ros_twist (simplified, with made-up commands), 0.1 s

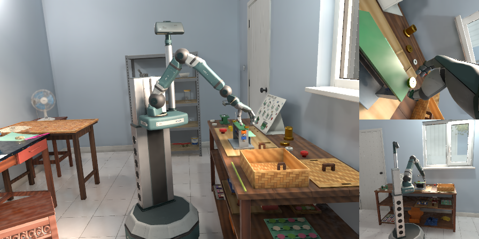R 487 406 178, 30 -13 -95, 39 92 0, 51, tips 15 14 125, 24 79 126, 6 82 125. Base. Camera 1685 -710 543, -86 47 -20, 48 87 -5

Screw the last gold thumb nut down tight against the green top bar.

twist: {linear: {x: 0.000, y: 0.002, z: -0.035}, angular: {x: 0.00, y: 0.00, z: 0.00}}
gripper: {position: 0.039}
thumb: {thumb_x: 0.000, thumb_y: 0.000, thumb_z: 0.000}
index: {index_x: 0.000, index_y: 0.000, index_z: 0.000}
middle: {middle_x: 0.000, middle_y: 0.000, middle_z: 0.000}
cmd_vel: {linear: {x: 0.000, y: 0.000}, angular: {z: 0.00}}
